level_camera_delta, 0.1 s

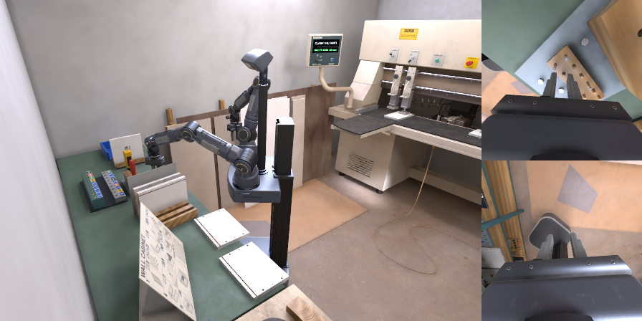R -50 791 2032, 0 100 0, 73 0 69, 34. L -535 869 1624, 0 100 0, -98 0 20, 20. Base. Camera 946, 0 43 90, 100 1 0

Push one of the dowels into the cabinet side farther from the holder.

R500500500 L501503499500500500500 B500500500
